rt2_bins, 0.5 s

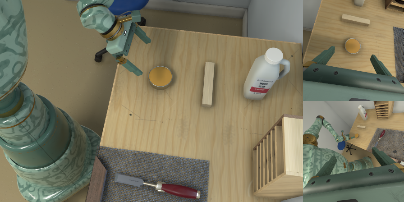R 441 -36 557, -26 72 -64, 91 -4 -42, 110. L 211 420 125, 46 40 -79, 66 -75 0, 110. Camera 684 109 964, -36 26 -90, 60 80 -1

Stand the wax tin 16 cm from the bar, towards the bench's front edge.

1 128 128 128 128 128 128 0 128 128 128 128 128 128 0
